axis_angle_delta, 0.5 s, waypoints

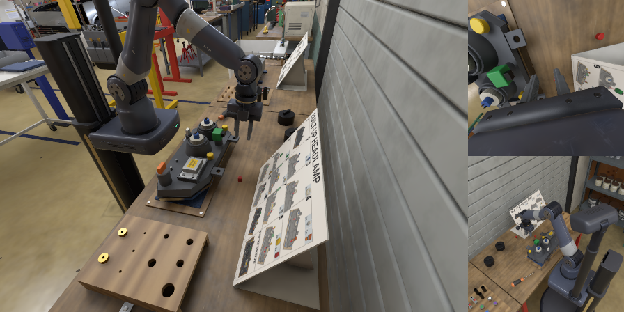R 521 -70 994, -7 -4 -100, 100 1 -7, 33. Base. Camera 649 -701 1417, -20 76 -63, 97 23 -3

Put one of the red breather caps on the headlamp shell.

position: 11.8 3.0 -1.8; rotation: -0.74 -0.05 -0.67 19.6
base: 0.0 0.0 0.0
